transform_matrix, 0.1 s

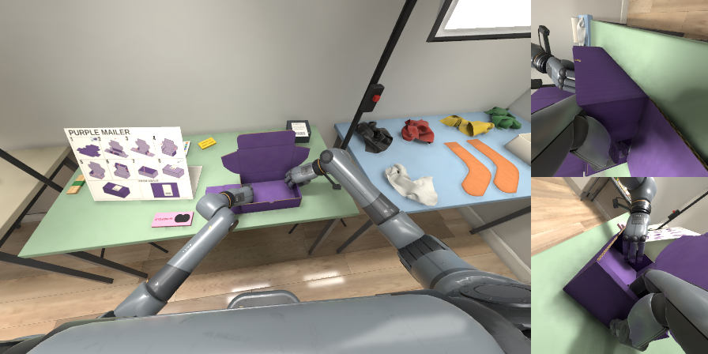R 558 -165 31, 22 11 -97, -1 99 11, 4, tips 17 39 121, 24 58 124, 6 60 123, -14 62 121. L 543 61 22, 74 11 -66, -10 99 5, 0, tips 15 -39 122, 24 -52 124, 6 -52 123, -13 -51 120. Base. Head -4 52. Camera 123 -7 662, 61 -4 -79, -7 -100 0
right matrix: -0.976 -0.014 0.215 0.558 0.009 0.994 0.106 -0.165 -0.215 0.106 -0.971 0.031; gripper: 0.004; thumb: 0.017 0.039 0.121; index: 0.024 0.058 0.124; middle: 0.006 0.060 0.123; ring: -0.014 0.062 0.121
left matrix: -0.664 -0.096 0.741 0.543 -0.023 0.994 0.108 0.061 -0.747 0.055 -0.662 0.022; gripper: 0.000; thumb: 0.015 -0.039 0.122; index: 0.024 -0.052 0.124; middle: 0.006 -0.052 0.123; ring: -0.013 -0.051 0.120
base: 0.000 0.000 0.000
head: -0.072 0.908

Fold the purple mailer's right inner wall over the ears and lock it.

right matrix: -0.875 -0.008 0.483 0.558 -0.009 1.000 0.001 -0.163 -0.483 -0.003 -0.875 0.032; gripper: 0.000; thumb: 0.018 0.048 0.118; index: 0.024 0.050 0.121; middle: 0.006 0.058 0.122; ring: -0.014 0.060 0.120
left matrix: -0.656 -0.087 0.750 0.542 -0.015 0.995 0.102 0.063 -0.755 0.055 -0.654 0.010; thumb: 0.021 -0.072 0.105; index: 0.023 -0.035 0.115; middle: 0.006 -0.045 0.119; ring: -0.013 -0.048 0.119
